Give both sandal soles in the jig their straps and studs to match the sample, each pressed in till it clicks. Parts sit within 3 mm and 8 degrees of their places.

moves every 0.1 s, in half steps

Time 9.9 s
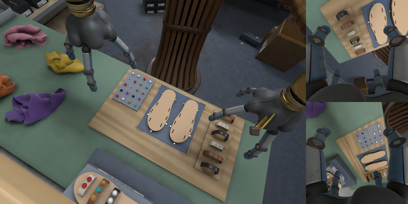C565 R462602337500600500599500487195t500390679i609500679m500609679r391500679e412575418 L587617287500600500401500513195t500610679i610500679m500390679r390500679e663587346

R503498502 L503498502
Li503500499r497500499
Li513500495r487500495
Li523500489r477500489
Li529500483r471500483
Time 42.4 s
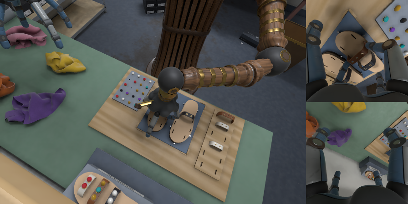C565 R406597362497596472580486442195t500390679i609500679m500609679r391500679e401566479 L519665314499600500412499547077t500549679i626500671m500453679r374500672e620602343

L503508502
L503510502
L502508501
L502506501
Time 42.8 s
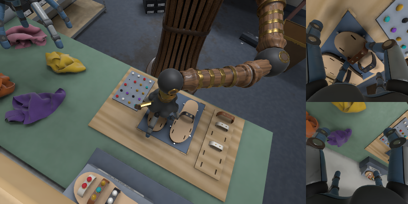C565 R406597362497596472580486442195t500390679i609500679m500609679r391500679e401566479 L519667314499600500412499547077t500549679i626500671m500453679r374500672e620603343

L503508502
hold
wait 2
L503502500
Lm500505499
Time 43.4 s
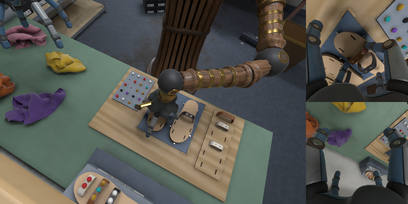C565 R406597362497596472580486442195t500390679i609500679m500609679r391500679e401566479 L519667314498600500412498547077t500549679i626500671m500453679r374500672e620604344

Lt500498500m500502500
L502498501500498500500t500501500m501500500
Lm500499500
L503496502t500502500m500498500
L503490502t500502500m500497500e494488498
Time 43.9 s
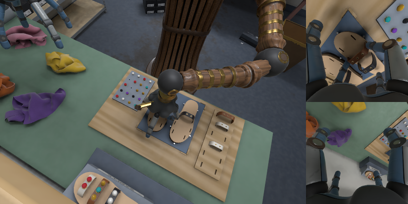C565 R406597362497596472580486442195t500390679i609500679m500609679r391500679e401566479 L519667314499600501411498546080t500551679i626500671m500451679r374500672e620604344

L502482501t500504500m500496500
L502468501t500504500i510500494m500494500r490500494
L503454502i515500491r485500490
L506448502i515500489r485500489
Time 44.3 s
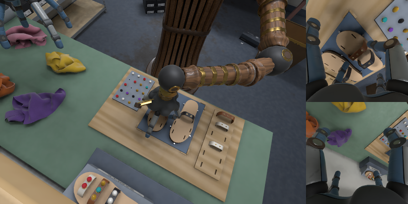C565 R406597362497596472580486442195t500390679i609500679m500609679r391500679e401566479 L519661314498600500411499546090t500555679i634500667m500446679r366500667e620600343

L512454502i510500492r490500492
L527470501i506500495r494500495e519484495
L551486500i504500497r496500497
L577496500r498500498
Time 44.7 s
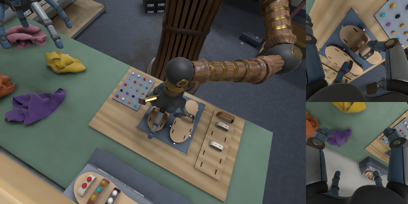C565 R405597362497596472580486442195t500390679i609500679m500609679r391500679e401566479 L525654313498600500411499546091t500555679i645500658m500445679r355500658e626597342

L597498501i501500499e580512502
L605498500r498500498e587510506
L610498501501502498500e589508510
L610500501e590510516
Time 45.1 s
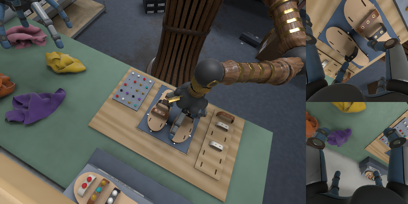C565 R406597362497596472580486442195t500390679i609500679m500609679r391500679e401566479 L547654313498600500411499547091t500555679i646500657m500445679r357500660e647600343

L611500499e589510520
L612500497e592496522
L612498497e595470522
L612498500e591470527
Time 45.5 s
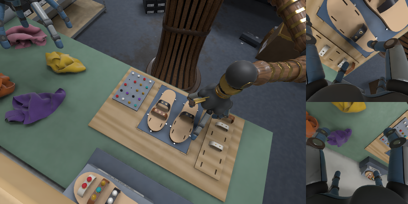C565 R406597362497596472580485442195t500390679i609500679m500609679r391500679e401566479 L571654312498600500412499547091t500555679i646500657m500445679r356500660e670598348

L612498500e585490535
L610498501501500498500e578502540
L607500498e574502541
L592506500e560504537
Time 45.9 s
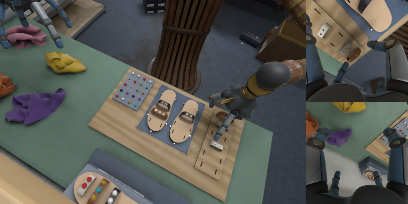C565 R406597362497596472580486442195t500390679i609500679m500609679r391500679e401566479 L595654312499600500412499547091t500555679i646500657m500445679r356500660e689597358

L574512500e546506532
L548520500
L527528501
L512530502
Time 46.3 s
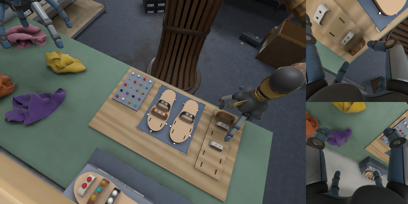C565 R406597362497596472580486442195t500390679i609500679m500609679r391500679e401567479 L607659312499600500412499547091t500555679i646500657m500445679r356500660e697600364

L504528501
L502520501
L502510501
L502504501
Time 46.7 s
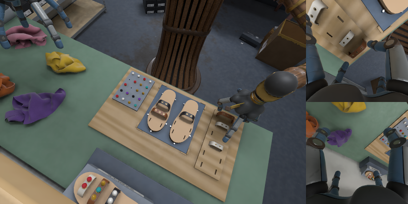C565 R406597362497596472580486442195t500390679i609500679m500609679r391500679e401566479 L607663312499600500412499547091t500555679i646500657m500445679r356500660e697603365

hold
hold
L502508501
L502518501
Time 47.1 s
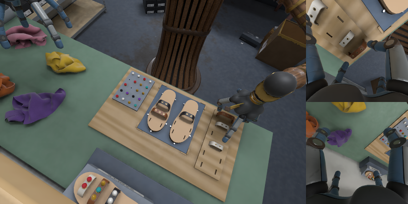C565 R406597362497596472580486442195t500390679i609500679m500609679r391500679e401566479 L607664312499600500412499547091t500555679i646500657m500445679r356500660e697603365

L502524501
L500526503
L500522503e496506499
L502516501t500496500m500503500r498500498
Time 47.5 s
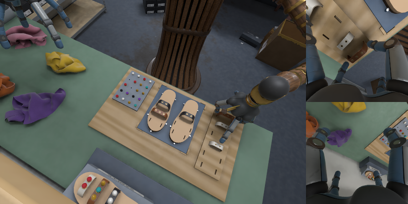C565 R406597362497596472580486442195t500390679i609500679m500609679r391500679e401566479 L607670312500600500412499547091t500555679i646500657m500445679r356500660e697606365

L502508501t500494500m500505500
L503504502m500505500
Lt500494500m500505500r497500497
Lt500494500m500505500
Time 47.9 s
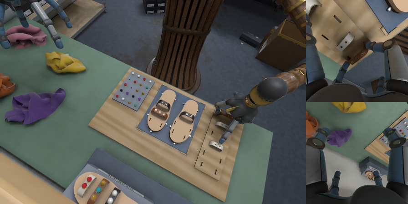C565 R406597362497596472580486442195t500390679i609500679m500609679r391500679e401566479 L607671312499600500412499547080t500549679i646500657m500450679r357500661e697606366

Lt500494500m500505500
Lt500498499i498500502m500504499r497500498
Li495500504r499500499
Li494500505r501500500
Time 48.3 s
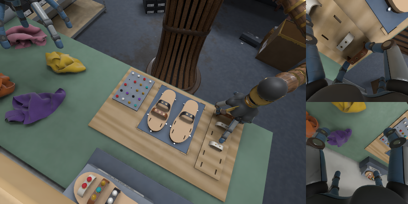C565 R406597362497596472580486442195t500390679i609500679m500609679r391500679e401566479 L607671312499600500412499547078t500548679i644500659m500451679r357500660e697606366

L502498501t500497498i494500505m500505498r503500503
L502488501t500495498i493500506m500506498r507500506
L502474501i492500506r508500506
L502454501t500495499r506500504
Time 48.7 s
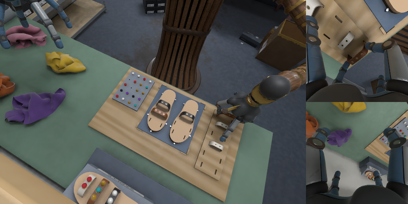C565 R406597362497596472580486442195t500390679i609500679m500609679r391500679e401566479 L607668312500600500412499547077t500548678i635500667m500451679r364500666e697605365

L502438501r503500502e497466488
L499432502i496500502m500506498r505500503e497458485
L491430498i495500503r507500504
L473436496
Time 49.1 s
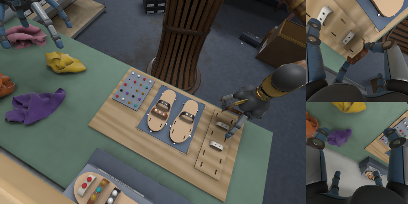C565 R406597362497596472580486442195t500390679i609500679m500609679r391500679e401567479 L605652311499600500412499547077t500547679i629500670m500451679r371500670e696597363

L453444491
L434466486i498500501r502500501
L421486483e427484454
L413496481e423486456
